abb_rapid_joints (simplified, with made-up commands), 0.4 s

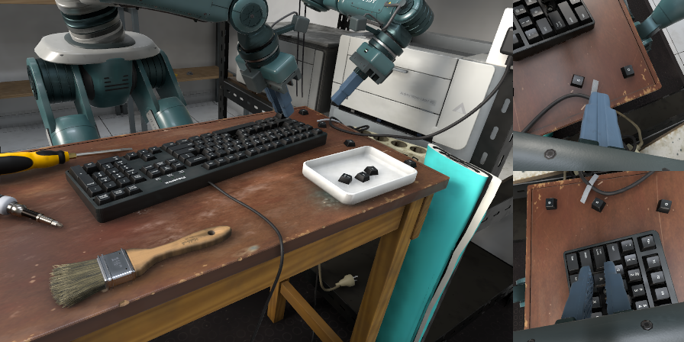R joints 78 8 -97 80 -90 49 -20, 455 135 57, 1 53 -85, 100 -1 0, 15. L joints 59 46 -61 67 -80 101 -113, 469 290 56, -36 -43 -83, -76 65 0, 0. Torso joints 293. Base. Camera 921 -359 289, -64 60 -49, 65 75 7
T_ROB_R: MoveAbsJ [78.1,7.8,-97.0,80.0,-89.6,49.4,-20.4], v10, fine, tool0;
T_ROB_R: g_MoveTo 15.0;
T_ROB_L: MoveAbsJ [59.3,46.2,-60.6,66.6,-80.3,101.1,-112.5], v10, fine, tool0;
T_ROB_L: g_MoveTo 0.0;
Set_torso [292.5];
Set_base [0.0,0.0,0.0];

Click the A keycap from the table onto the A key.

T_ROB_R: MoveAbsJ [78.0,7.7,-96.9,79.6,-89.5,49.5,-20.7], v10, fine, tool0;
T_ROB_R: g_MoveTo 11.5;
T_ROB_L: g_MoveTo 0.3;
